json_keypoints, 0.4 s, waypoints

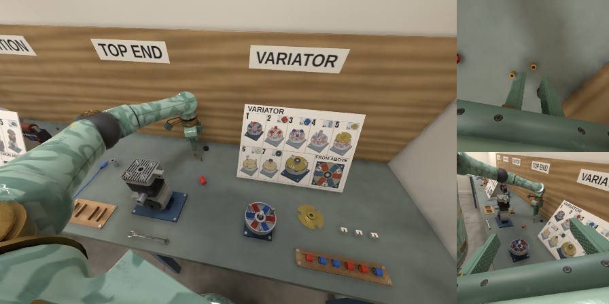R 354 -235 352, 25 96 -12, 91 -19 36, 110. L 574 410 67, -1 0 -100, 79 61 -1, 24. Base. Camera 146 35 561, 65 30 -70, 43 -90 0
{"right": {"points": [324.0, -350.1, 366.5, 294.2, -222.4, 328.8, 412.9, -247.0, 375.7]}, "left": {"points": [574.7, 410.4, 187.0, 591.0, 423.2, 66.8, 556.5, 396.7, 67.1]}, "base": [0.0, 0.0, 0.000]}

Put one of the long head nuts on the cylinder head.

{"right": {"points": [323.7, -350.2, 366.5, 293.9, -222.5, 328.8, 412.6, -247.1, 375.8]}, "left": {"points": [570.8, 412.1, 138.8, 587.4, 425.7, 18.7, 553.5, 398.2, 18.9]}, "base": [0.1, 0.0, 0.000]}
